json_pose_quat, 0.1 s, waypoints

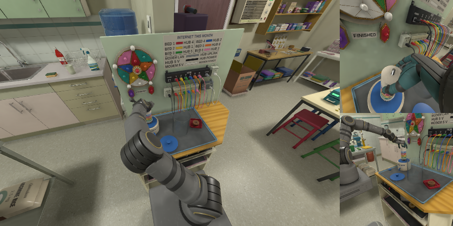R 627 103 239, 46 27 -85, 50 -86 0, 44, tips 14 1 104, 13 78 105, 6 36 58. Base. Head -18 44. Camera 18 134 766, 68 -22 -69, -31 -95 0
{"arm": {"position": [0.627, 0.103, 0.239], "rotation": [0.073, -0.928, -0.250, -0.267], "gripper": 0.044, "thumb": [0.014, 0.001, 0.104], "index": [0.013, 0.078, 0.105], "middle": [0.006, 0.036, 0.058]}, "base": [0.000, 0.000, 0.000], "head": [-0.315, 0.768]}

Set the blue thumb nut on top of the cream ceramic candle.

{"arm": {"position": [0.626, 0.101, 0.241], "thumb": [0.013, 0.000, 0.104], "middle": [0.006, 0.036, 0.061]}, "base": [0.000, 0.001, 0.000], "head": [-0.313, 0.768]}
